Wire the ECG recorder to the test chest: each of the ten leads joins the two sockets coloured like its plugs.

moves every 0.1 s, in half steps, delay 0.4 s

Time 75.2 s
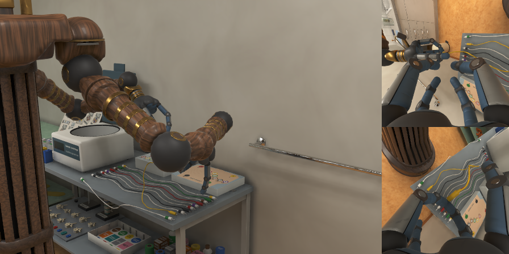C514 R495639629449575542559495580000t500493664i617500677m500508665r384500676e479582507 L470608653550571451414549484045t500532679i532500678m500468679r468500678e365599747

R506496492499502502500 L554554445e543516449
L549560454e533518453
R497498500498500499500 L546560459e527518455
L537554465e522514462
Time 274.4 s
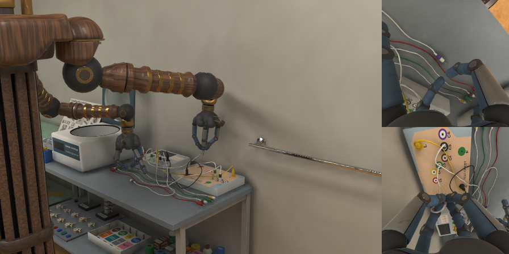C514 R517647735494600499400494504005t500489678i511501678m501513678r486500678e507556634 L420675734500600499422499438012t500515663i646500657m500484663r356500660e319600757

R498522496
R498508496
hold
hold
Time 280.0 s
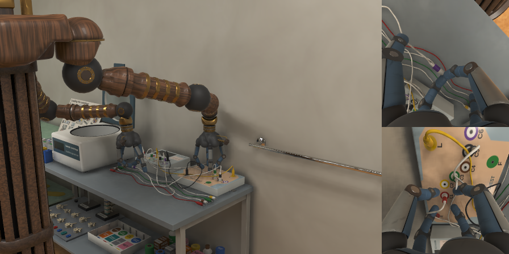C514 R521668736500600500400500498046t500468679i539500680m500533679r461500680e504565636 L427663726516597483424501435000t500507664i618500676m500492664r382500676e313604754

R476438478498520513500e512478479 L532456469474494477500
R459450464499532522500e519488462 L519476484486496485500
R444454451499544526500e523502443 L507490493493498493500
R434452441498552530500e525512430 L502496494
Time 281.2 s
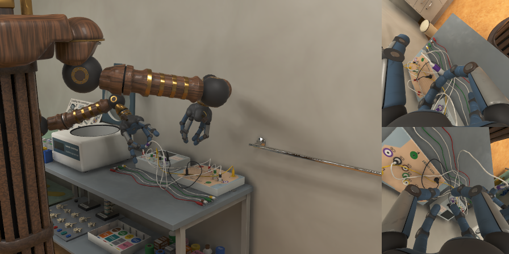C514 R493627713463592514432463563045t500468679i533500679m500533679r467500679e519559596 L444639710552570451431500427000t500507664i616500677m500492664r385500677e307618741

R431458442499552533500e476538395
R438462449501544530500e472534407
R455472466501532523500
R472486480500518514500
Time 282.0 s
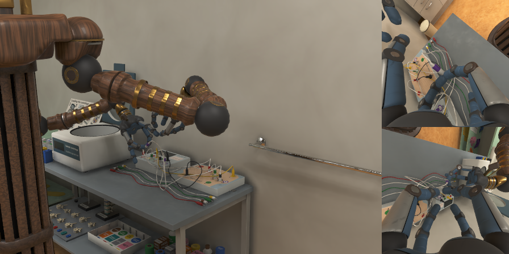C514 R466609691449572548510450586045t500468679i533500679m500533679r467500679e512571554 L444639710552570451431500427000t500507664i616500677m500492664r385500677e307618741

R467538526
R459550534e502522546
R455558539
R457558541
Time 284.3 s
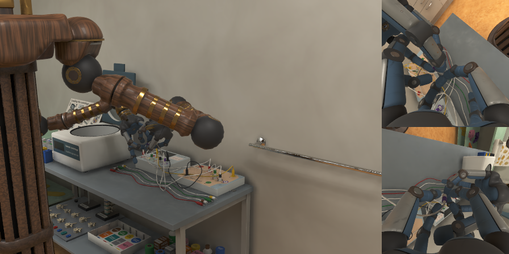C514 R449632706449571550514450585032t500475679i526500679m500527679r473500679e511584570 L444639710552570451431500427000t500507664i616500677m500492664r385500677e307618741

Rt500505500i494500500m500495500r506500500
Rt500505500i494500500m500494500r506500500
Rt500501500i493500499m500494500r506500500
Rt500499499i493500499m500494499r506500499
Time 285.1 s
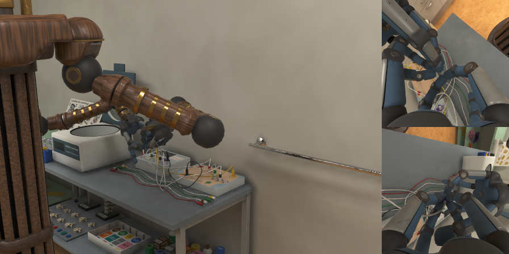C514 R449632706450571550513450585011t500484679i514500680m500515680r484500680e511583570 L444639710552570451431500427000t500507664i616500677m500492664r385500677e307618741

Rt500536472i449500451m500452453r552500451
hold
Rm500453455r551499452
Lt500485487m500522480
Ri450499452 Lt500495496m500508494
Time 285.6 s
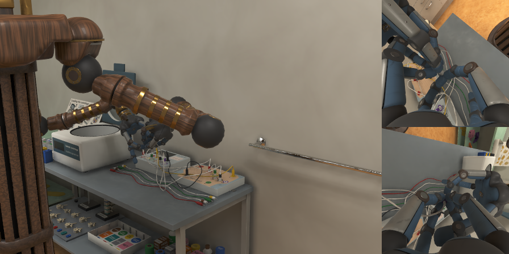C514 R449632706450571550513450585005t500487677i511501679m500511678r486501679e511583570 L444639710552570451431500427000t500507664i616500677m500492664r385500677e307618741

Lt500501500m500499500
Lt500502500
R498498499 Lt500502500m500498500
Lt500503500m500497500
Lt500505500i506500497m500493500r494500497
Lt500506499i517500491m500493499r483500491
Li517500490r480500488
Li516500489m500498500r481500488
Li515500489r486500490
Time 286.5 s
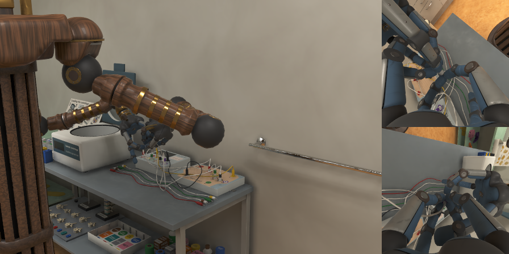C514 R449632706450571550513450585005t500487677i511501679m500511678r486501679e511583570 L444639710552570451431500427001t500511664i616500677m500490664r385500677e307618741

Li511500492r490500492
Li509500493
L498500499i506500495r497500497
Rm499453455 L497500500
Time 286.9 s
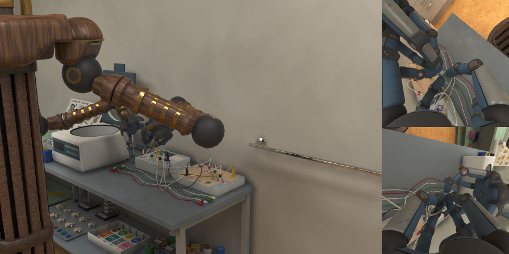C514 R449632706450571550513450585005t500487677i511501679m500511678r486501679e511583570 L444639710552570451431500427012t500516663i636500665m500484663r362500664e307618741

L491506506i506500495r499500499
R500500497 L485508511i507500493
R507500490 L477500518i508500492
R518500481501500498500 L471490524i502500498
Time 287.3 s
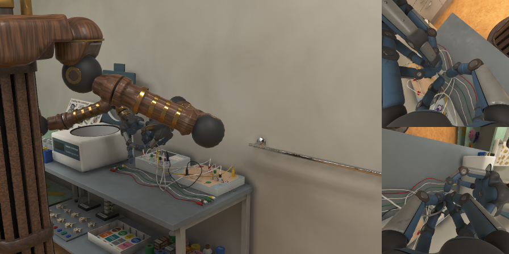C514 R449631706450571550513450585005t500487677i511501679m500511678r486501679e511583570 L444640710551571451431500427013t500516663i640500663m500484663r355500658e307618741

R538500470501494496500 L464478531i502500498
R559502465500488493500 L459472537e471478514
R578504472500474486500 L460472536501504498500i503500497
R592510484499462477500 L463476532504506498500
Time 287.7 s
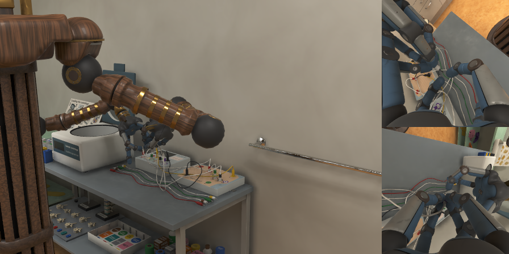C514 R450632705450571550513449585005t500487677i511501679m500511678r486501679e510583568 L440640714552570451431500427013t500516663i644500659m500484663r355500658e303618740

R600512497498452472500i451500453m498453456r551499451 L455478532510514492500
R603512506499444467500e530442572 L445474537516524484500
R602512508500442466500e527440580 L428466547523534477500
R602512508500442466500e521444578 L414460552530542472500
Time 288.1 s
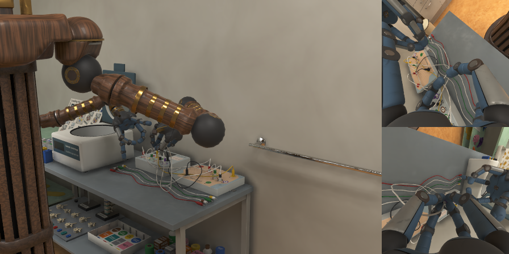C514 R465633698449575543497448586005t500487677i511501679m500511678r486501679e512578565 L432635721552570451430502428013t500516663i643500660m500484663r355500658e296615741

R602512508499444463500e515450576 L408458555531544470500
R602512508499444463500e510454576 L412460553530544472500
R601514505499442463500e507458571 L430468544526536477500
R601516505501442464500e504462564 L451476531519526484500
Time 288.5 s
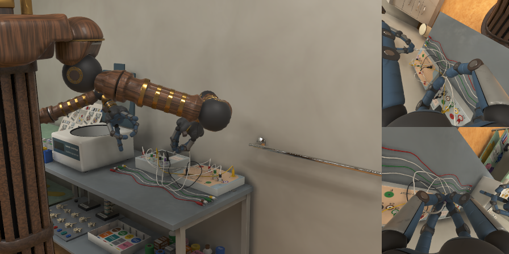C514 R488637699454586523452454575005t500487677i511501679m500511678r486501679e518566580 L419628731552571451419522445013t500516663i644500660m500484663r355500658e284610741

R603516506501444464500e501466557 L471486516509516491500
R601516505500444466500e500468549 L488494506504506498500
R589524502499450467500i450499452m500452454r551499452 L496498499503502500500
R572534502501460471500
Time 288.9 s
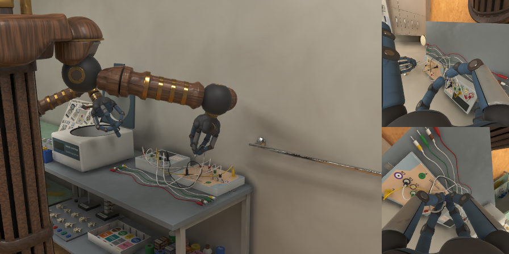C514 R511640700471596507415471545005t500487677i511501679m500511678r486501679e519558593 L402621741552570451415547477013t500516663i644500660m500484663r355500658e273605739

R548548502501472481500 L500498497
R524558500501484488500
R510558500e491528516
R503548500e492520514
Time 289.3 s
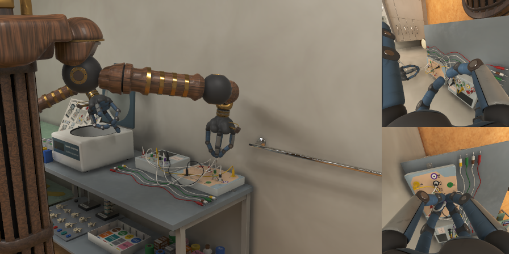C514 R532646701492600500401492508005t500487677i511501679m500511678r486501679e519554600 L399620743551571451415550483013t500516663i644500660m500484663r355500658e272605739

R498530499e494518513
R497516498
hold
hold
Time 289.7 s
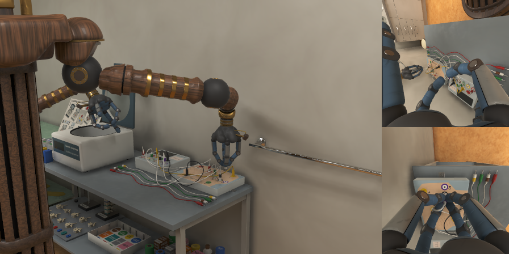C514 R538658701499600500400499498005t500487677i511501679m500511678r486501679e517559603 L399619743551571451415550483013t500516663i644500660m500484663r355500658e272605739

hold
R498500499
hold
R497504498
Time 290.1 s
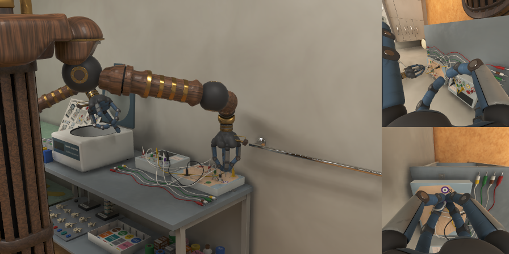C514 R538661701499600500400499498005t500487677i511501679m500511678r486501679e517560603 L399620743551571451415550483013t500516663i644500660m500484663r355500658e272605739

R497510498
R500516497
R500518497
R500518497
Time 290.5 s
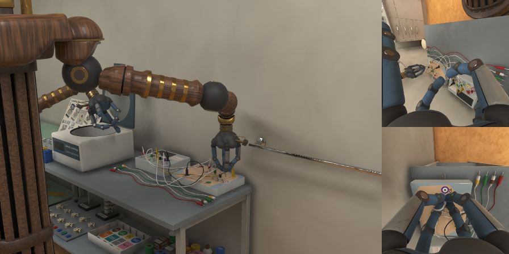C514 R537662701499600500400499498005t500487677i511501679m500511678r486501679e517561603 L399620743551571451415550483013t500516663i644500660m500484663r355500658e272605739

R500518497
R500516497
R498512499
R498508499
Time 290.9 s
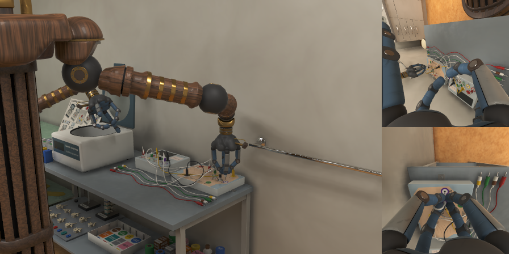C514 R537666701499600500400499498005t500487677i511501679m500511678r486501679e516563604 L399620743551571451415550483013t500516663i644500660m500484663r355500658e272605739

hold
hold
R500502497
hold
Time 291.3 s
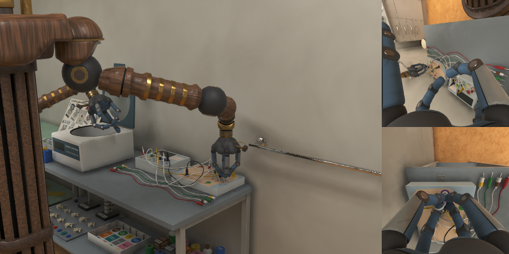C514 R537669701499600500400499498005t500487677i511501679m500511678r486501679e516565604 L399620743551571451415550483013t500516663i644500660m500484663r355500658e272605739

hold
hold
R498506496
R498510496
R498516499
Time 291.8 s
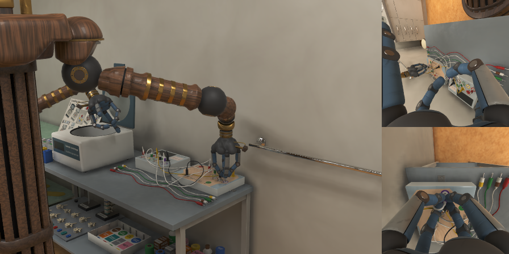C514 R538669701499600500400499498005t500487677i511501679m500511678r486501679e516565604 L399620743551571451415550483013t500516663i644500660m500484663r355500658e272605739

R498520499
R498526496e495510514
R500530497
R498528499
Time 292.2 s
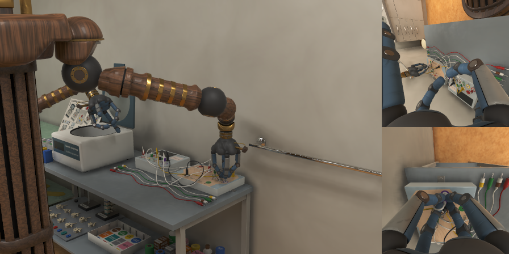C514 R537670701499600500400499498005t500487677i511501679m500511678r486501679e515566604 L399620743551571451415550483013t500516663i644500660m500484663r355500658e272605739

R498530499
hold
hold
R497520498t500531477i454499458m499456460r547499459
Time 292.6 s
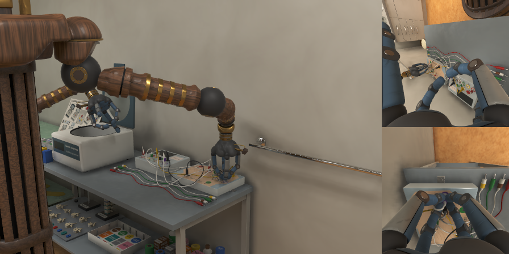C514 R538672701500600500400500498005t500487677i511501679m501511678r487501679e515566605 L399619743551571451415550483013t500516663i644500660m500484663r355500658e272605739

R497512498t500517489i473499479m499474480r528499479
R498506499t500499499i499499496m499499497r503499496
R497502498t500493502i509499500m499509501r493499500
R497500498t500492502i510499501m499510502r492499501
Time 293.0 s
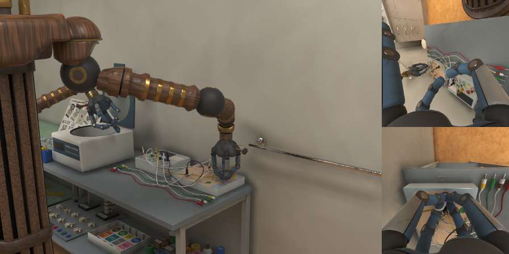C514 R538671701500600500400500498005t500487677i511501679m501511678r487501679e515566605 L399620743551571451415550483013t500516663i644500660m500484663r355500658e273605739

Rt500493502i510499502m499510502r492499502
R500490497t500498500i504500501m500503501r494499501
R500480497i500500501
R498456499i498500500
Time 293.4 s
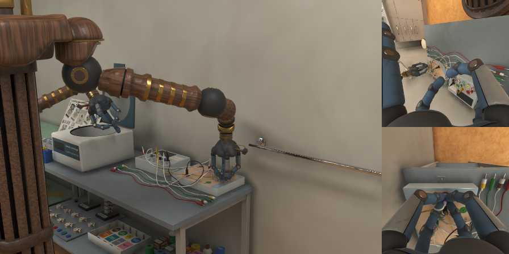C514 R537672701499600500400499498018t500481679i518500678m500518678r482500678e515567605 L399620743551571451415550483013t500516663i644500660m500484663r355500658e272605739

R498430499t500501500r500500501e510462497
R495410497r502501500e513446492
R487404494r503501500
R464420489
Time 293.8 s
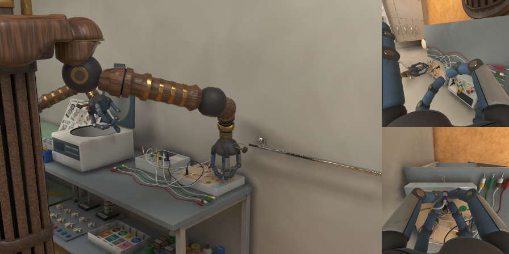C514 R537667701500600500400500498024t500478679i522500679m500522679r477499679e516564604 L399619743551571451415550483013t500516663i644500660m500484663r355500658e272605739

R447442485
R452468485
R468486490
R485496494
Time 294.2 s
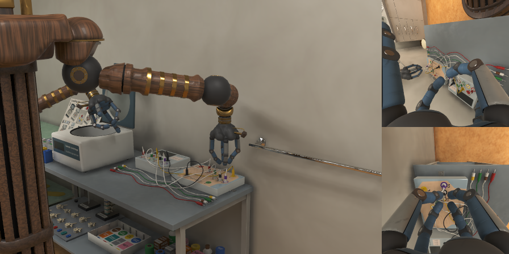C514 R534648700500600500400500498022t500479679i521500679m500521679r479500679e519553599 L399619743551571451415550483013t500516663i644500660m500484663r355500658e272605739

hold
hold
hold
Li503500497
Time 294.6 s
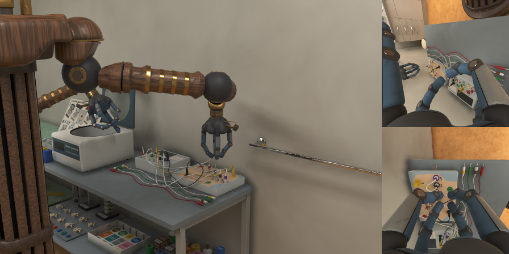C514 R526644698500600500400500498022t500479679i521500679m500521679r479500679e520551596 L399619743551571451415550483013t500516663i644500660m500484663r355500658e272605739

Lt500511508i498500501m500489508r504500504
Lt500540519i487500509m500460519r516500512
Lt500570519i475500515m500428518r528500518
Lt500574507i475500513m500424507r530500517
Lt500553496i481500507m500445496
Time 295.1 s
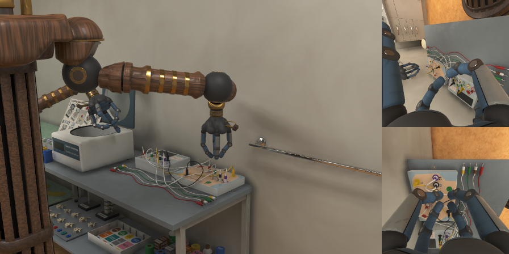C514 R526644698499600500400499498022t500479679i521500679m500521679r479500679e520551596 L399620743551571451415550483013t500516663i643500660m500484664r355500658e272605739

Lr510500504
Lr504500501
hold
hold
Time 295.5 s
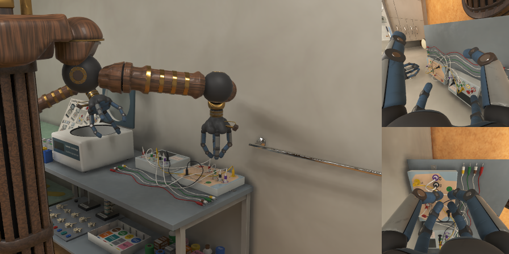C514 R526644698499600500400499498022t500479679i521500679m500521679r479500679e520551596 L399620743551571451415550483168t500595683i615500678m500408683r384500677e272605739

Rt500489504i516500505m500510503r485500505 Lm500499500
Rt500462509i552500509m500538508r451500509
Rt500435506i598500494m500567505r410500498
Rt500433497i601500476m500574496r403500481
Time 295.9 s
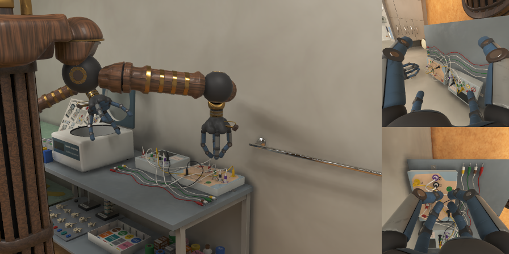C514 R526644698499600500400499498022t500479679i521500679m500521679r479500679e520551596 L399620743551571451415550483196t500610679i609500679m500391679r390500679e272605739

Rt500449491i569500472m500553492r432500476
Ri532500481r467500482
Rt500489496i515500489r485500489
Rr488500490
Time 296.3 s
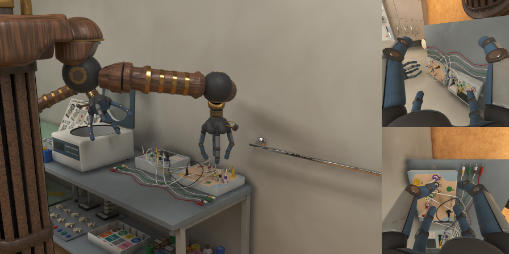C514 R526644698499600500400499498124t500427688i593500686m500570688r412500687e520551596 L399620743551571451415550483196t500610679i609500679m500390679r390500679e272605739

Rt500500499m500501499
Rt500513500m500495499 Lt500494500i494500500m500506500r506500500
R498500496500502500500t500514500m500489499 Lt500488500i488500500m500512500r511500500
R496500492500510500500t500512500m500489500e500496500 Lt500488500i488500500m500512500r512500500
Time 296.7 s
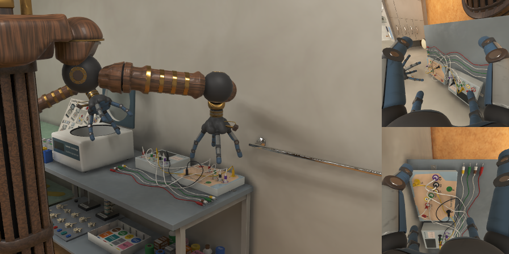C514 R526644698499600500400499498195t500389679i645500659m500609680r361500663e520551596 L399620743551571451415550483196t500610679i609500679m500390679r390500679e272605739

R494500484500520500500t500507500m500489500 Lt500491500i488500500m500511500r511500500
R492500477500532500500t500505500m500488500 Lt500494500i488500500m500512500r511500500
R487504469500544500500t500504500m500488500 Lt500495500i488500500m500512500r511500500
R486506464500554500500t500505500m500488500e501508471 Lt500494500i488500500m500512500r511500500
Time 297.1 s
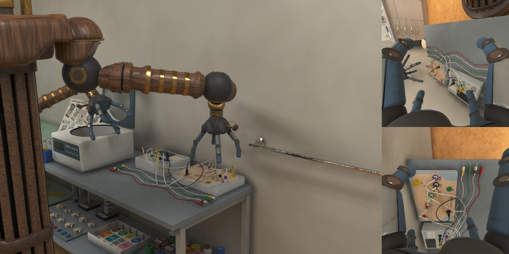C514 R526644698499600500400499499179t500402679i646500658m500601679r355500657e520551596 L399620743551571451415550483182t500601679i600500679m500400679r399500679e272605739

R484506460500560500500t500507500m500488500e501508471 Lt500493500i488500500m500512500r511500500
R486504458500562500500t500508500m500488500e500510466 Lt500492500i488500500m500512500r511500500
R486506458500562500500t500508500m500488500e499514467 Lt500491500i488500500m500512500r511500500
R484506460500562500500t500508500m500488500e497516469 Lt500491500i488500500m500512500r512500500
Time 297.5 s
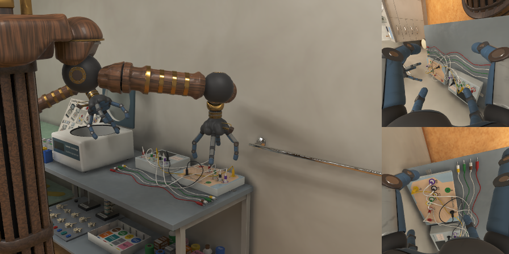C514 R524645693500600500404500527158t500409679i646500658m500587679r355500657e520552589 L399620743551571451415550483158t500592679i585500679m500414679r413500679e272605739

R483508459499562502500t500508500m500488500e497516466 Lt500491500i488500500m500512500r512500500
R484506457499562502500t500508500m500488500 Lt500491500i488500500m500512500r512500500
R486504458500562500500t500508500m500488500 Lt500491500i488500500m500512500r512500500
R484504460500562500500t500510500m500488500 Lt500489500i488500500m500512500r512500500
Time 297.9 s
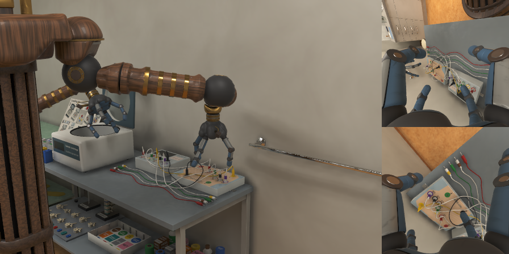C514 R521646684500600500427500569133t500419679i646500658m500572679r355500657e520554580 L399620743551571451415550483133t500581679i571500679m500429679r426500679e272605739

R483506459499562502500t500512500m500488500e493518468 Lt500488500i488500500m500512500r512500500
R484506460497562500500t500512500m500488496e493516468 Lt500488500i488500500m500512500r513500500
R486506458498562499500t500512500m500488491e491518467 Lt500488500i488500500m500512500r513500500
R483506459500562500500t500512500m500490490e488522465 Lt500487500i488500500m500513500r513500500
